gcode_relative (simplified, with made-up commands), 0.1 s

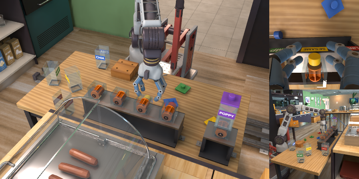R 804 316 134, 5 0 -100, -12 99 0, 54, tips 18 -35 147, 18 35 147, -18 36 147, -18 -36 147. Base. Camera 1538 699 865, -65 -40 -65, -52 86 -1

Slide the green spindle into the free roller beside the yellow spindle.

G91 G1 X-11.3 Y-4.8 Z-1.3 A0.0 B-0.3 C2.1 S51.8
M100 (index) 0.0 -1.4 0.0
M100 (middle) 0.0 -1.0 0.0
M100 (ring) 0.0 1.1 0.0
